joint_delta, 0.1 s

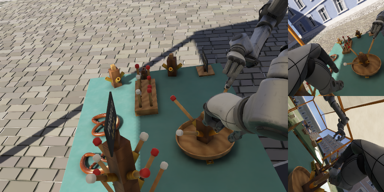R joints -25 51 -30 132 -37 7 39, 372 -162 180, 67 40 -63, 21 71 68, 6, tips 16 34 134, 17 64 136, 7 49 67, -11 47 60. L joints 64 76 -57 111 128 -50 -37, 579 206 322, -8 -28 -96, -27 93 -25, 12, tips 15 -31 134, 16 -71 136, 7 -47 80, -11 -44 71. Torso joints 727. Base. Camera 835 669 772, -15 -83 -54, -96 26 -13

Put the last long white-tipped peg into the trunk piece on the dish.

R504497496496499499499494t501514495i502485495m500500500r500499500 L500500500500500500500501t500500500i500500500m500500500r500500500 B500500500
